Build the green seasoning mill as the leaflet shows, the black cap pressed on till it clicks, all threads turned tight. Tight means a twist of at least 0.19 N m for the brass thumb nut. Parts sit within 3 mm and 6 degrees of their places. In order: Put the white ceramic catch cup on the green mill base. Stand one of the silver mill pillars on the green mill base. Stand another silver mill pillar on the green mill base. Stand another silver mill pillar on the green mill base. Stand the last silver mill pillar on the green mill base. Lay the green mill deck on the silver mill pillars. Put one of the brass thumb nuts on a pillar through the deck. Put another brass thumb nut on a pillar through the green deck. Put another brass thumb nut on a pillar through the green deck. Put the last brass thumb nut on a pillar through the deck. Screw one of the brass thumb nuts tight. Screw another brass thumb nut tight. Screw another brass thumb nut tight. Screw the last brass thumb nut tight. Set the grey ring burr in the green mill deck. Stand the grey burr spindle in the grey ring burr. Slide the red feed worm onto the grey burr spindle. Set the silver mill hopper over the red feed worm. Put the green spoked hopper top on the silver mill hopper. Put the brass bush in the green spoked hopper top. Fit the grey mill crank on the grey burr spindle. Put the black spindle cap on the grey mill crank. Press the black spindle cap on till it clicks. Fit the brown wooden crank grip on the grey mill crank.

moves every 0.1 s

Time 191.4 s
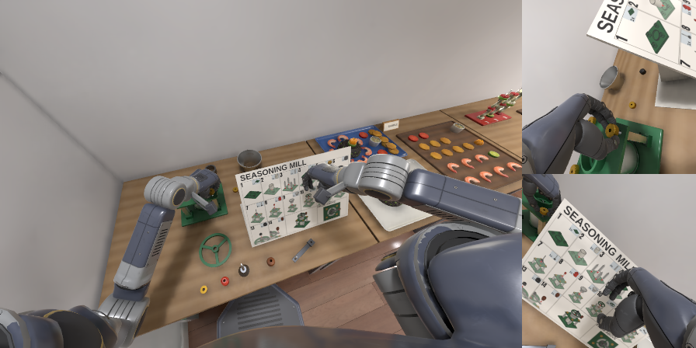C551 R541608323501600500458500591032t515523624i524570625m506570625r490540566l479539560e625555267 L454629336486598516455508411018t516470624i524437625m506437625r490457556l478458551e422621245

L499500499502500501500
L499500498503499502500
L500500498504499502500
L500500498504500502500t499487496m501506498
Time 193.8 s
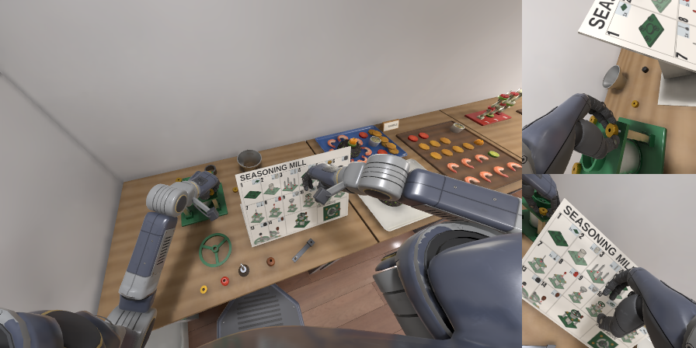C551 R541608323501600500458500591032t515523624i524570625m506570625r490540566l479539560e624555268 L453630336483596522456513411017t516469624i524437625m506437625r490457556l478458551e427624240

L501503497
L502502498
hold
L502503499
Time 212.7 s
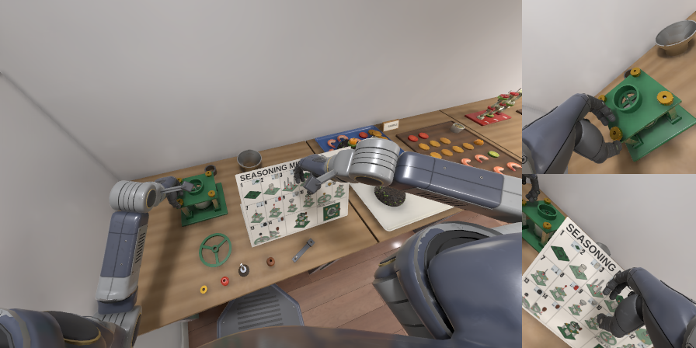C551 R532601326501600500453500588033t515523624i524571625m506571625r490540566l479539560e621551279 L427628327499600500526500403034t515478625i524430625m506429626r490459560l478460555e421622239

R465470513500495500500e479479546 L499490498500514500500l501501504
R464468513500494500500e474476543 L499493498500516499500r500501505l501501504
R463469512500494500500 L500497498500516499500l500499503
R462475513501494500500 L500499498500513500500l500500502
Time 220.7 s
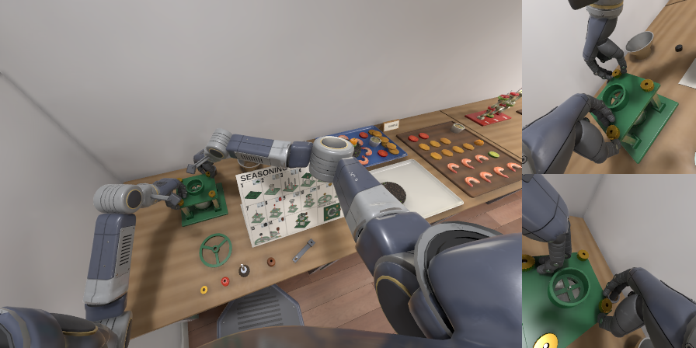C551 R447631359501600500415501553031t515524624i524570625m506570625r490540566l479539559e544572324 L427631327501600500501500400031t515476624i523431625m507431626r490459565l479461559e418621235

R501499500500465501500 L501499499500464501500
R501499500500464500500 L501500499500464501500
R501500499500463500500 L500500499499464501500
R500500499500464500500 L499499499500465500500e496496522
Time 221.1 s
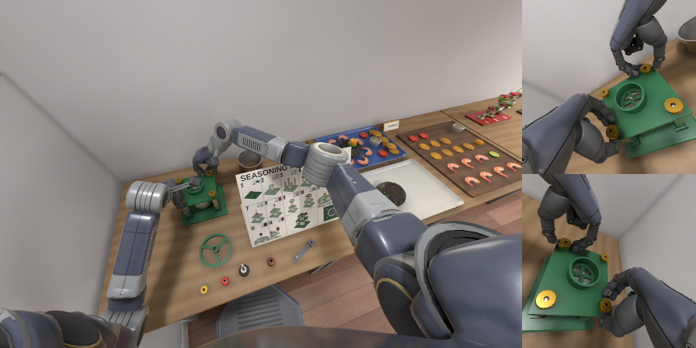C551 R447631359501600500400501503030t515524624i524570625m506569625r490540566l479539559e540576323 L427631327500600500552499415031t515476624i523431625m507431626r490459566l479461559e424623239

R500499498500475500500 L499499499500476500500
L500500499500490501500
L501499499
L502499498500500500500
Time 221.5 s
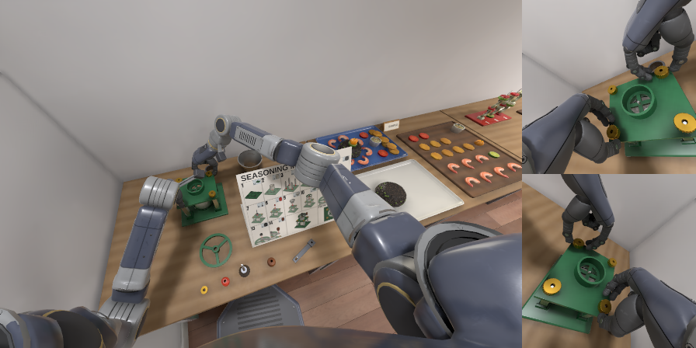C552 R447631359501600500401501487030t515524624i524570625m506569625r490540566l479539559e535575322 L427631326500600500565500424031t515476624i523431625m507431626r490459566l479461559e423622243

L501499499
hold
Rt500504500i500496500m500496500 Lt500496500i500504500m500506499
R500500499 L500501499
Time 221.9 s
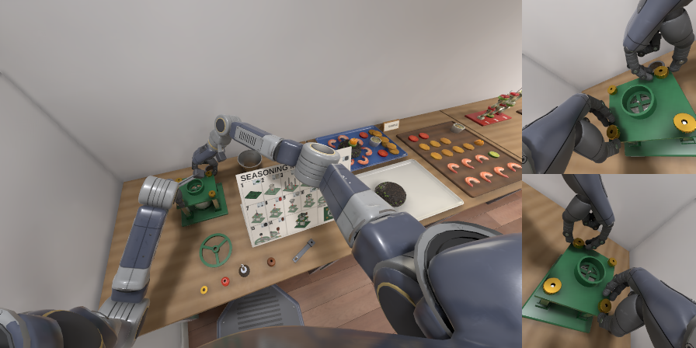C552 R447631359501600500401501487027t515526624i524568625m506567625r490540566l479539559e535575322 L427631327500600500565500424027t515475624i523432625m507433625r490459566l479461559e423622243

R501500499501500501500t500504500i500495500m500495500 Lt500496500i500504500m499505500
R501500499t500501500i500495500m500495500 L500500499500501500500t500496500i500505500m499504500
R501501500t500499500i500495500 L500500499t500501500m500504500
Ri500495500m500495500 Li500505500m500505500
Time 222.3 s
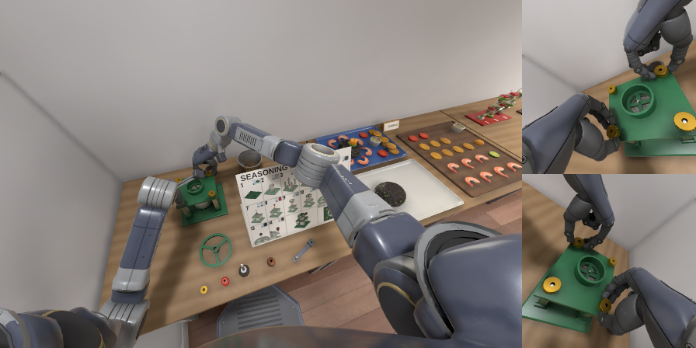C551 R446631359500600501401500487021t515526624i524562625m506562625r490540566l479539559e535576322 L427631327500600500564500423021t516473624i523437625m506438625r490459566l479461559e423622243

R500500499500504500500i500501500m500495500 L500500499500503500500i500505500m500499500
R501499499500511500500i500501500m500498500e510499502 L501500499500510500500t500498500i500501500m500501500
R502499499500519500500t500507499i499498499m500500499r500500499 L502500499500519500500t500491498i500501499m500503498r500500499l500500499
R502499499500528500500t501513497i499494498m500498498r500500497l500500498 L502499498500529500500t500486497i499503498m500506498r500500497l501500497
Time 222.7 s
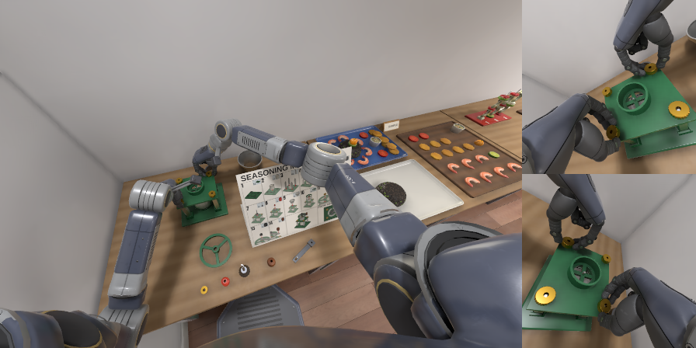C552 R446632359500600500400500503021t515526624i524562625m506561626r490540566l479539559e540576322 L427632327500600499552499414020t516474624i524439626m506439625r490459565l479461559e424622240

R501500498500534501500t501508499i499495499 L501499498500534500500t500490498m500504499e493499487
R501499498500536501500t502507499i499495499m500496498r500500497l501500497e509507499 L501499499501536500500t500490498i499505499m500505498r500500497
R500499498500537500500t503508498i499494499m500495498r500500497e499519493 L500499499501538500500r500500497l501499498
R500499499499539500500t503511497i499493498m500494497r500500497l501500498e489525489 L501499499500539500500t499490497m500506497l501500498
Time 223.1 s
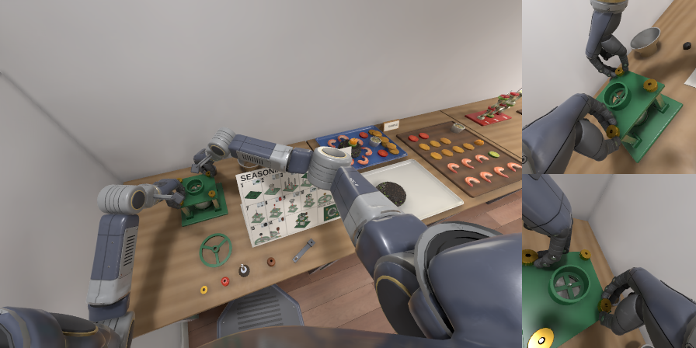C551 R446631359500600501415500553018t514528624i524561625m506561625r490540563l479540556e544579322 L427631327500600500500500400018t516472624i523439625m506439625r491459562l479461556e419621235

R500499499499544501500t503513497i499493498r500500497l500500498e478526486 L501499499500542500500i499505498r500500497l500500498
R500500499500549500500t504514496i499492497m500493497r500500497l500500498 L501499499500548499500t499488497i499506498r499500497l500500498
R500499498500551500500l500500498 L500499499500551499500t499486496m499507497l500500498
R501499499500552500500r500501497l500501498 L500499499500551499500t499485496i499506498r500499497l500499498
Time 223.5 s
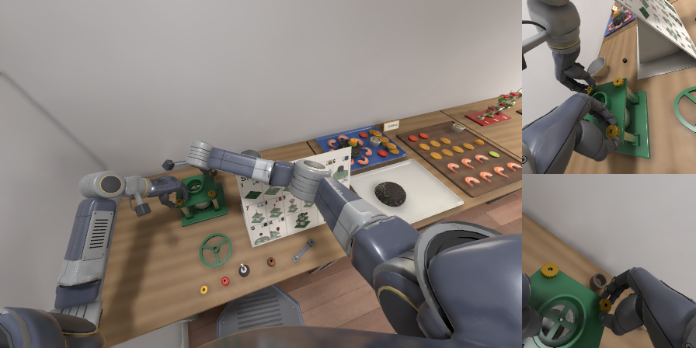C551 R446631360499600500479500598017t514528624i524561625m506560624r491540559l479540553e533585317 L427632326500600499429499430018t516472624i523439625m506439625r490460558l479460553e405613240

R501499499500552500500l500501498 L501499499500551500500r500499498
R501499498500551499500 L502499499501550500500i499507498l500499499
R502499497500535499500 L502498500501535499500
R502499497500514499500t504515496m500495498r499501499l500501499 Lt499486496r500499499l500499499
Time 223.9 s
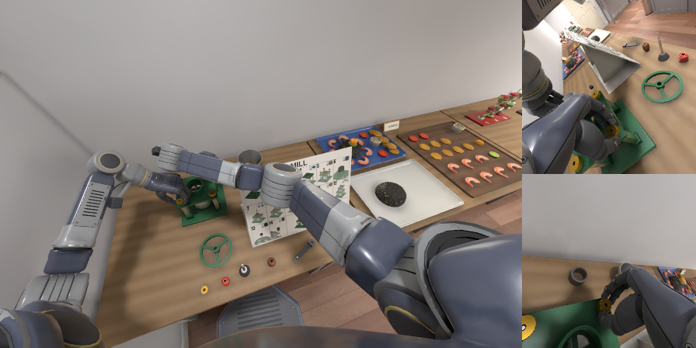C552 R447631359500600501537499593017t514528624i524561625m506560624r491541557l479541552e514580310 L428631326501600500402501481017t516471624i524439625m506439625r490459557l478459552e397602252

R502499498499503500500t504513497i498493498
Rt504509498i499495499m500497499 L502499499500500501500
Rr500502499 Lt498491498i499505498m500505498r499499499
R501499498i499494498
Rt502510498
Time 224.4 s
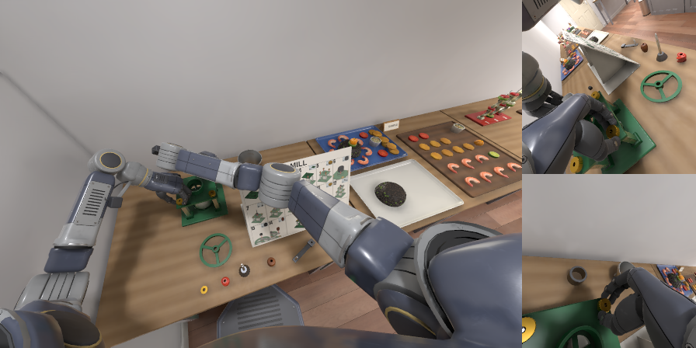C551 R447631359500600500538500593018t515528624i524561626m507560625r490543556l478542551e512580309 L427632327500600500402500482018t516472624i524439625m506439625r490458556l478459551e396602253

Re499493503 Lr500499500
Re499489505 Lt499489497m500506498
Re499489505 Lt499487496i499506498
Lt498490497i499504499m500505498
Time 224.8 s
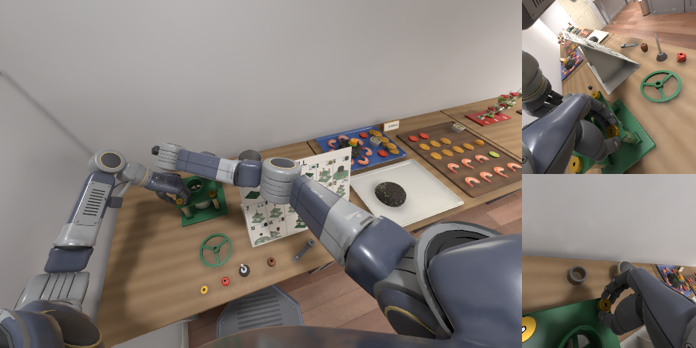C551 R447631359500600500538500593018t515528624i524561625m506560625r490543556l478542551e513577311 L427632327500600500402500482018t516472624i523439625m506439625r490457556l478459551e396602253

hold
R501499499 Lt498491498i499505499
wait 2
Rt502505499i499496499m500498499 L501498499t499495499i500503499m500503499
Rt500501500i500499500m500499500 Lt500499500i500500499m500501500
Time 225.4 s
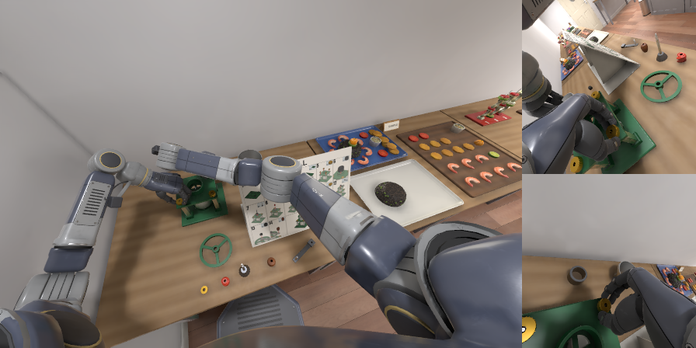C551 R447631359500600500538500593018t515528624i524561625m507560625r490543556l478542551e513576311 L427631327500600500402500482019t516472624i524439625m506439625r490457556l478459551e396602253

R501498499t500499500i500501500m500501500 L502498499t500501500i500498500m500499500
R501498498500499500500t500497500i500503500m500503500 L502498498500499500500t500502500i500497500m500497500
R502498498500492500500t500496500i500504500m500504500 L502498498500492500500t500503499i500496500m500496499
R502499499500482500500t500496500i500506500m500507500r500499502l500499501 L501499499500482500500t500504500i500496500m500496500e502507487
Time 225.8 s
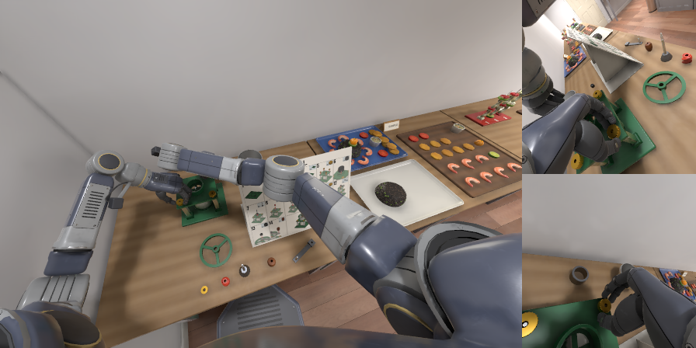C552 R447631359500600500533500594024t515525624i524564626m507563625r490543556l478542551e515577312 L428631326500600500403500477024t516474624i524436625m506436625r490457556l478459551e397603251

R502500500500468500500t500499500m500507500r500498504l500499503 L501499499500468501500t500502500i500495500m500495500r500501502l500501501
R502499500500456500500m500505500r500499503l500499503e545508516 L502499499500456501500t499500500m500496500r500503503l500501503
R503499499500450500500m500502500r500499506l501498506 L502499499500450500500r500504505
R502499498500450500500r500499505l500500503 L502499499500450500500r500501506l501501505
